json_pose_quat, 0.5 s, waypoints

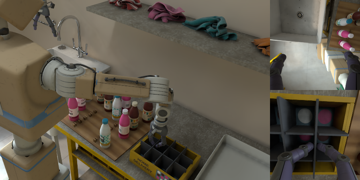R 350 -500 97, 0 3 -100, 17 99 3, 6, tips 0 -11 145, 0 12 146. L 454 279 454, 0 0 -100, 0 -100 0, 126, tips 0 75 146, 0 -74 147. Base. Camera -509 -780 1051, 73 36 -58, 48 -87 7
{"right": {"position": [0.350, -0.500, 0.097], "rotation": [0.000, -0.085, -0.996, -0.016], "gripper": 0.006, "thumb": [0.000, -0.011, 0.145], "index": [0.000, 0.012, 0.146]}, "left": {"position": [0.454, 0.279, 0.454], "rotation": [0.001, -1.000, 0.001, 0.001], "gripper": 0.126, "thumb": [0.000, 0.075, 0.146], "index": [0.000, -0.074, 0.147]}, "base": [0.000, 0.000, 0.000]}

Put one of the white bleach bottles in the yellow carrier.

{"right": {"position": [0.350, -0.469, 0.144], "rotation": [0.025, 0.045, -0.999, -0.012], "gripper": 0.038, "thumb": [0.000, -0.028, 0.146], "index": [0.000, 0.028, 0.146]}, "left": {"position": [0.454, 0.280, 0.454]}}
